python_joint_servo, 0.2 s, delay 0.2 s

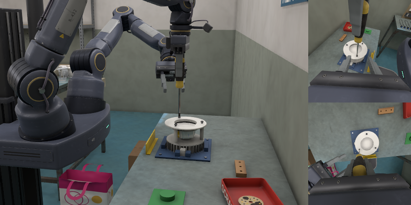R joints -46 41 -6 78 -12 76 46, 431 68 249, 0 -1 -100, -3 -100 1, 29. L joints 72 41 75 122 -9 34 -76, 405 129 182, 22 -79 -57, -96 -27 0, 52. Torso joints 505. Base. Camera 543 -1013 415, -17 95 -24, 98 18 0
right.servo_j([-0.794, 0.707, -0.113, 1.355, -0.204, 1.323, 0.803])
right.gripper.move(0.029)
left.servo_j([1.254, 0.713, 1.308, 2.127, -0.152, 0.592, -1.328])
left.gripper.move(0.052)
torso.move(0.505)
base.move(0.000, 0.000, 0.000)

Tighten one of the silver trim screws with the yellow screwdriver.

right.servo_j([-0.923, 0.731, -0.338, 1.353, -0.050, 1.307, 1.688])
right.gripper.move(0.000)
